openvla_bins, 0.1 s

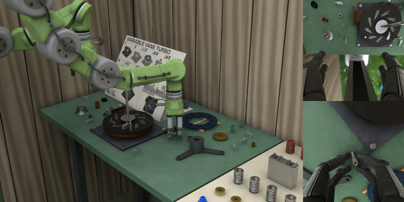R 88 124 1615, 3 92 40, -1 -40 92, 12, tips 18 -14 147, 18 14 147, -18 14 147, -18 -14 147. L -251 -94 1626, 3 92 40, 63 29 -72, 126, tips 18 74 147, 18 -74 147, -18 -74 147, -18 74 147. Base. Camera 773, -3 -92 -40

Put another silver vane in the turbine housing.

128 128 128 128 128 128 10 128 130 128 128 126 128 128 126 128 128 130 128 128 128 128 128 128 128 255 128 128 128 128 128 128 128 128 128 128 128 128 128 128 128
